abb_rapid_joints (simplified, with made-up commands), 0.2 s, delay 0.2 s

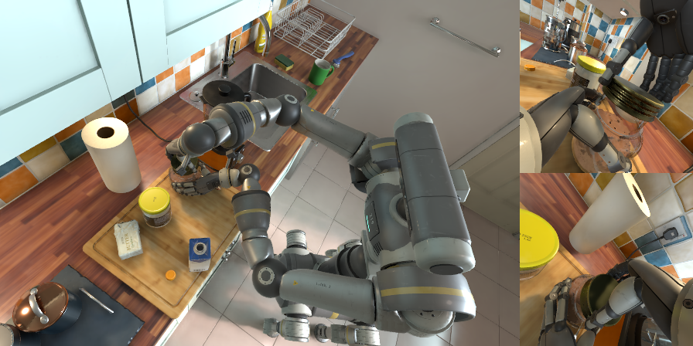R joints 107 26 -83 76 -122 99 -111, 717 -150 149, -20 -10 -97, 88 -46 -13, 73, tips 13 -3 105, 18 81 105, 4 83 105, -10 82 102, -23 77 91. L joints 78 -4 -80 77 -11 -89 160, 707 -154 83, 79 -46 -40, -50 -87 0, 81, tips 12 18 99, 18 -94 102, 4 -93 103, -10 -91 102, -23 -87 86. Torso joints 215. Camera 590 313 820, -13 -58 -81, -97 -8 21
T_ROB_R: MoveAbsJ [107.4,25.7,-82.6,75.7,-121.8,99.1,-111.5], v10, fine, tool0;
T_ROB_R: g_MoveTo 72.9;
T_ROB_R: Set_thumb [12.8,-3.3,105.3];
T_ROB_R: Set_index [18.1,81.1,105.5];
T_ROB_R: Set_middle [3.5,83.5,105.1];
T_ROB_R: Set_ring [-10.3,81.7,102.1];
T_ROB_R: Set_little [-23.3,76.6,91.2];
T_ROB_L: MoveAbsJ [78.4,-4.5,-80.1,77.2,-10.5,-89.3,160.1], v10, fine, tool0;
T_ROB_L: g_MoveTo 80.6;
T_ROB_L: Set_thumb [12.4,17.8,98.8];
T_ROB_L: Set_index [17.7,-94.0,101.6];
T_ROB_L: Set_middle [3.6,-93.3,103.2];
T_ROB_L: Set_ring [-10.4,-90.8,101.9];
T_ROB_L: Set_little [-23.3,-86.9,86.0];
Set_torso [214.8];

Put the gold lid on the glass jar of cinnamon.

T_ROB_R: MoveAbsJ [105.7,30.3,-82.1,84.6,-125.4,95.6,-104.7], v200, fine, tool0;
T_ROB_R: g_MoveTo 57.6;
T_ROB_R: Set_thumb [12.1,24.9,106.3];
T_ROB_R: Set_index [16.1,64.6,106.4];
T_ROB_R: Set_middle [4.2,69.7,105.3];
T_ROB_R: Set_ring [-8.9,77.0,102.3];
T_ROB_R: Set_little [-23.6,77.8,90.5];
T_ROB_L: MoveAbsJ [78.4,-4.5,-80.0,77.0,-10.5,-89.3,160.1], v10, fine, tool0;
T_ROB_L: Set_thumb [13.6,16.1,99.7];
T_ROB_L: Set_index [17.9,-92.8,101.5];
T_ROB_L: Set_middle [3.5,-92.4,103.7];
T_ROB_L: Set_ring [-11.4,-90.7,101.9];
T_ROB_L: Set_little [-23.4,-86.9,86.0];
